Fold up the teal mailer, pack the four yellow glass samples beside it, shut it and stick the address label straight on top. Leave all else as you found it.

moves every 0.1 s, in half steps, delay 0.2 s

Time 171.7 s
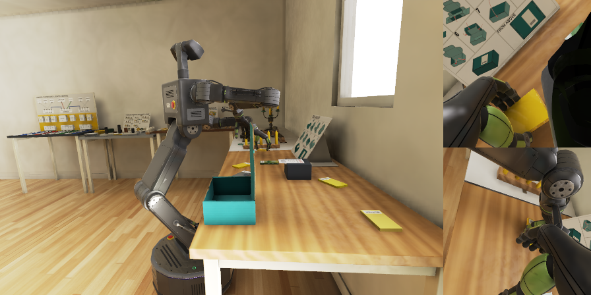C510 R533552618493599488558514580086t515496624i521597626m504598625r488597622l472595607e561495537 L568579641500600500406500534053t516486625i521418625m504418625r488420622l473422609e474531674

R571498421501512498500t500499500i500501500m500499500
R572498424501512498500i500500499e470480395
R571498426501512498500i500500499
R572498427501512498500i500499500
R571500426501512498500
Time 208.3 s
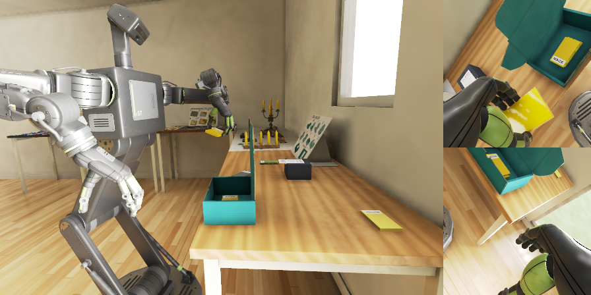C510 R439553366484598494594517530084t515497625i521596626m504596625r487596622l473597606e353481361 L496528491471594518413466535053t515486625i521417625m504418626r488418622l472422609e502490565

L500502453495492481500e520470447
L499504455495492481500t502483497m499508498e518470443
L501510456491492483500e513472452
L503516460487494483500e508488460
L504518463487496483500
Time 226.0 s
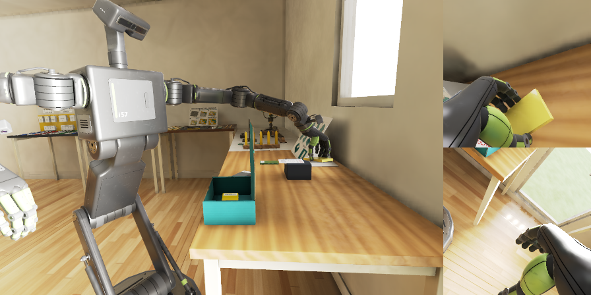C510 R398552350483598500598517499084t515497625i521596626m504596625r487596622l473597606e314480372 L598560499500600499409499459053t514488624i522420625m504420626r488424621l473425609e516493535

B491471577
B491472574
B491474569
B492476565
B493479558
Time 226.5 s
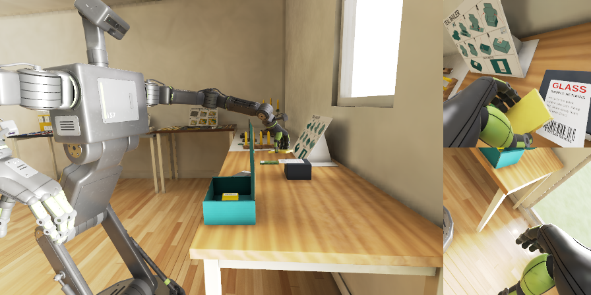C510 R420552343483598495595517527084t515497625i521596626m504596625r487596622l473597606e334480340 L569560543500600499425500434053t515488624i522420625m504420626r488424621l473425609e480493555

B493481551
B494484543
B495487535
B496490527
B497493517
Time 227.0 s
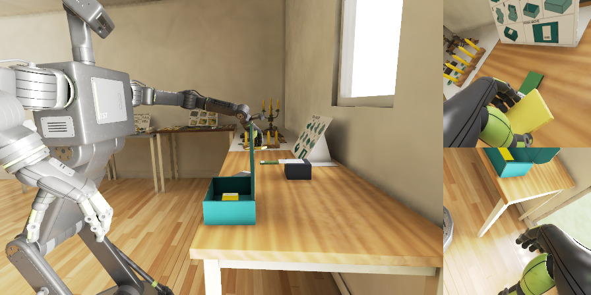C510 R435552342485598492588517545084t515497625i521596626m504596625r487596622l473597606e351480323 L544560567500600499438500421053t515488624i522420625m504420626r488424621l473425609e454493561

B499497508
hold
Lt503481498r499500501
hold
hold
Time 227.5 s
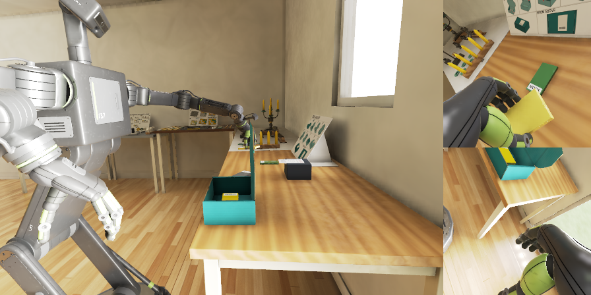C510 R438552342485598491586517547084t515497625i521596626m504596625r487596622l473597606e354480321 L539560570500600499441500419053t515488624i522420625m504420626r488424621l473425609e450493562

Lt501481497r500501500
hold
hold
hold
L475482464500508500500
L453468427500518500500t500482498
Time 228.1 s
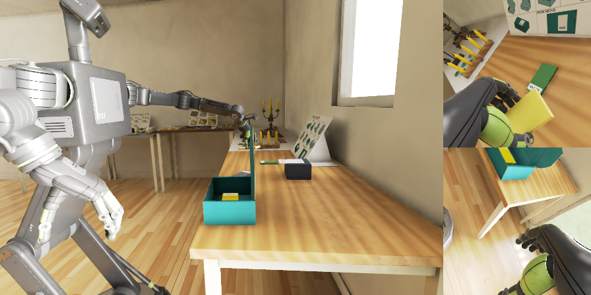C510 R438552342485598491586517547084t515497625i521596626m504596625r487596622l473597606e354480321 L539560570500600499441500419053t516488624i522420626m504420625r487424622l473425609e450493562

L442460414500520500500
L442464414500520500500
L445466413500522500500
L445466413499522502500e480486514
L445466413499520502500e488482509
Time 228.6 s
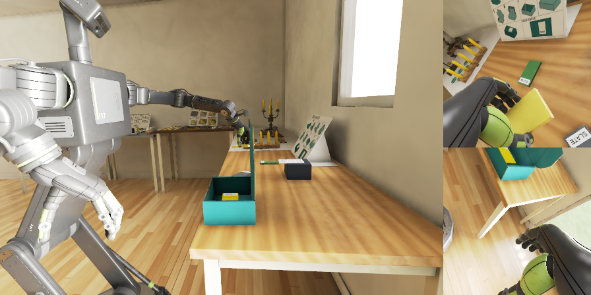C510 R438552342485599491586517547084t515497625i521596626m504596625r487596622l473597606e354480321 L527553551500600500429500430053t516488625i522420626m504420625r487424622l473425609e440490569

L445466413499520502500
L445466413499522502500
L445466413499522502500t499481497
L448470412500520500500
L453474408500522500500
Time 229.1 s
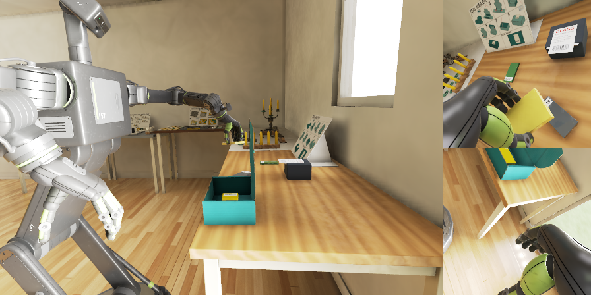C510 R438552342485598491586517547084t515497625i521596626m504596625r487596622l473597606e354480321 L512544527500600500416500446053t516488624i522420626m504420625r487424622l473425609e439487570

L462484405499522502500
L472496399499522502500e553498462
L485508397499522502500e561496453
L498518398500522500500
L504526400500522500500
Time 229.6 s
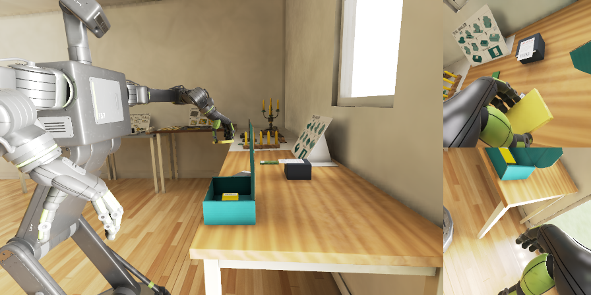C510 R438552342485599491586517547084t515497625i521596626m504596625r487596622l473597606e354480321 L501540501500600500407500464053t514488624i522420626m504420625r487424622l473425609e451487562

L504530400499522502500
L506528401498520499500e553518432
L505528403498520499500t502482498e548514428
L505528403500520500500e544516424
L505528403500520500500e538520422
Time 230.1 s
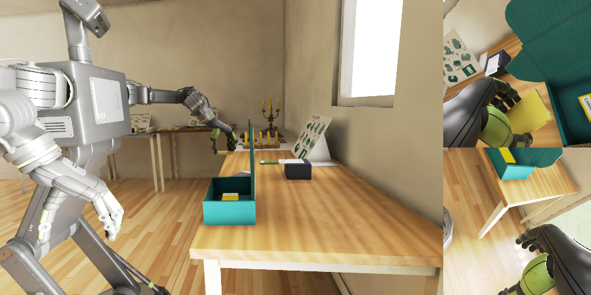C510 R438553342485598491586517547084t515497625i521596626m504596625r487596622l473597606e354480321 L503548472500600500401500483053t514488624i522420626m504420625r487424622l473425609e466491542

L505528403498520499500e531520421
L505528403498522499500e526518422
L503542413498520499500
L503558425498518499500
L502576454
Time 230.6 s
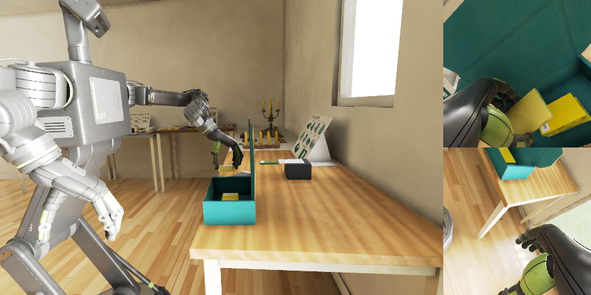C510 R438553342485599492586517547084t515497625i521596626m504596625r487596622l473597606e354480321 L504557445499600500400499503053t515488624i522420626m504420625r487424622l473425609e474497520

L501588479e494548471
L499566497e494534482
L498534503
L500520504
L498520503
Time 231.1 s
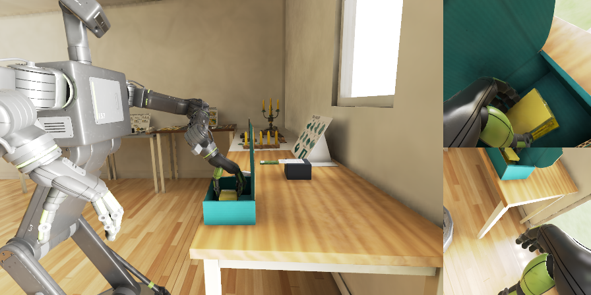C510 R438553342485599492586517547084t515497625i521596626m504596625r487596622l473597606e354480321 L505577435499600500400499510053t515488624i522420626m504420625r487424622l473425609e474507513

L497516505500500500500
hold
hold
R537484520511510502500t500504500i500496500m500494500r500494500l500495502 L497510505t500486498i500508499m500504499
R572468536520518502500t500510500i500490500m500488500r500488500l500489503 L497506505t500495500i500503500m500501500
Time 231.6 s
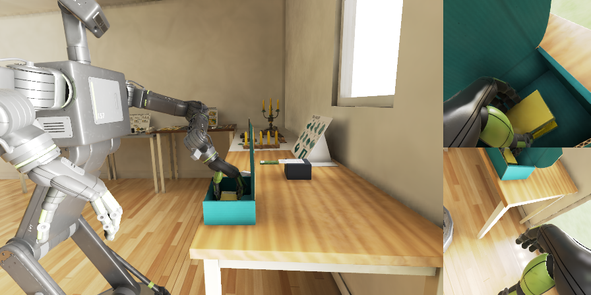C510 R437552342485599492586517547084t515497625i521596626m504596625r487596622l473597606e354480321 L505578435502600500400502510053t516488625i521421625m504420625r487425621l473425609e473509512

R583464541522520502500t500510500i500490500m500488500r500488500 L500504504t500501500i500499500m500499500r500499500l500499500
R582466542522522502500t500509500i500490500m500488500r500488500l500488501 L500502504t500503500i500497500m500497500r500497500l500496500
R582464542523522500500t500509500i500490500m500488500r500488500l500487500 L497500505t500504500i500495500m500495500r500494500l500494500
R580464541524522498500t500509500i500489500m500489500r500488500l500489500 L497490505t500507500i500491500m500492500r500488501l500486499
R577464542523522497500t500509500i500489500m500495500r500495500l500495500 L497452505t499505500i500494500r500486501
